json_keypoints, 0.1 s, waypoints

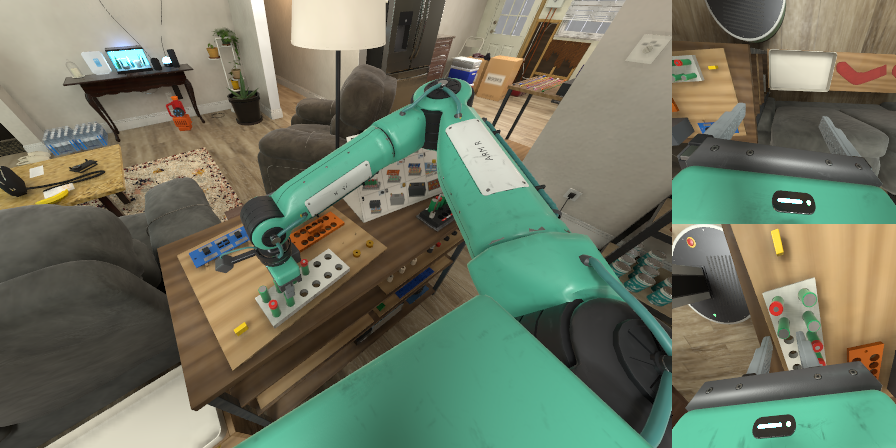R 429 -60 112, -1 0 -100, 99 15 -1, 36. L 405 352 365, 0 0 -100, 0 100 0, 110. Base. Head -28 45. Camera 127 -34 598, 62 -33 -71, -46 -89 0
{"right": {"points": [430.2, -59.2, 232.2, 401.5, -63.7, 112.4, 456.8, -55.4, 111.9]}, "left": {"points": [405.3, 352.3, 485.4, 404.9, 417.0, 365.2, 405.0, 287.0, 365.6]}, "base": [0.0, 0.0, 0.000], "head": [-0.481, 0.785]}

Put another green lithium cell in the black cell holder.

{"right": {"points": [429.8, -60.2, 228.6, 401.1, -63.8, 108.8, 456.5, -55.5, 108.4]}, "left": {"points": [405.0, 351.3, 485.8, 404.8, 416.2, 365.7, 404.8, 286.2, 365.9]}, "base": [0.1, 0.6, 0.000], "head": [-0.479, 0.785]}
